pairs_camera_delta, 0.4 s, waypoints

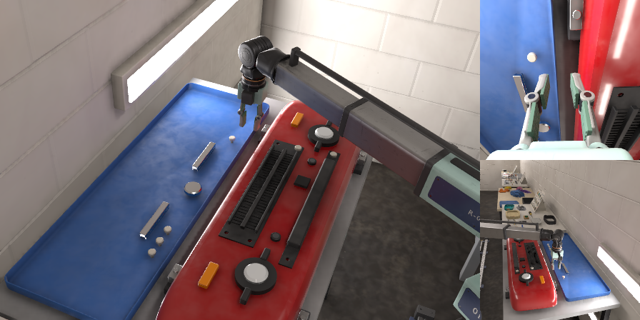R 29 -107 1572, -6 77 64, 92 28 -25, 31. Base. Camera 1006, 6 -77 -64

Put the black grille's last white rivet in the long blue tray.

position x=+120 y=+35 z=-76 rotation rx=-0.1 ry=+0.0 rz=-0.1
